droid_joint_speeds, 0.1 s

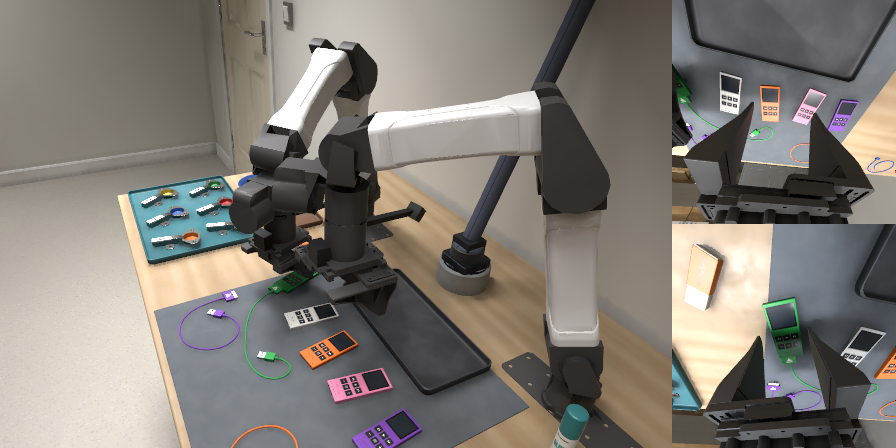R joints 32 14 109 57 90 12, 291 -145 30, 0 0 -100, -34 94 0, 60. L joints 42 15 88 77 91 42, 270 74 113, 0 1 -100, 1 100 1, 75. Camera 581 539 561, -41 -76 -51, -89 46 2

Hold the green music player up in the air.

[0.01, 0.04, 0.12, -0.16, 0.00, 0.00, 0.20, 0.00, 0.00, 0.00, 0.00, 0.00, 0.00, 0.00]
